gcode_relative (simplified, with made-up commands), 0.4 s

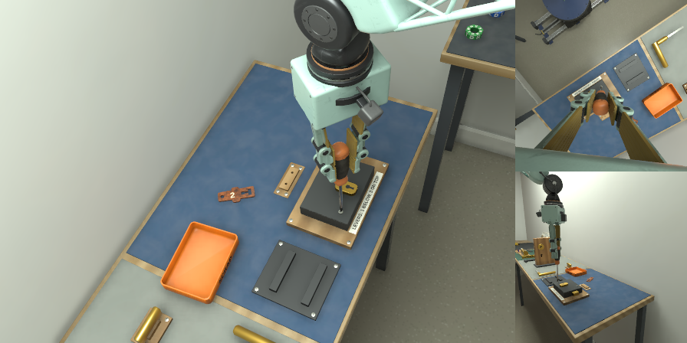R 890 -158 219, 0 0 -100, 66 75 0, 32. Camera 683 346 990, 35 -46 -82, -88 -45 -13

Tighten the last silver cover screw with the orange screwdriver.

G91 G1 X0.4 Y0.0 Z-0.2 A0.0 B0.0 C35.6 S0.1
